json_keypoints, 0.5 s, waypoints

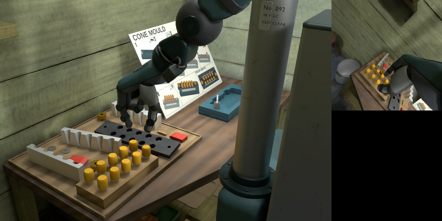R -26 422 201, 0 0 -100, -16 99 0, 16, tips 15 25 124, 15 68 126, 6 43 75. Base. Camera -468 41 515, 73 52 -44, 58 -81 1
{"arm": {"points": [-25.5, 422.3, 320.8, -23.2, 404.0, 200.9, -28.8, 439.4, 200.8], "thumb": [14.9, 24.9, 124.2], "index": [15.2, 68.1, 125.6], "middle": [6.2, 43.3, 74.7]}, "base": [0.0, 0.0, 0.000]}

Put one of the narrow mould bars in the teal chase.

{"arm": {"points": [-20.3, 451.1, 312.2, -28.5, 424.5, 194.1, -29.8, 460.5, 191.6], "thumb": [14.7, 24.6, 124.3], "index": [15.0, 68.5, 125.6], "middle": [6.2, 43.2, 74.8]}}
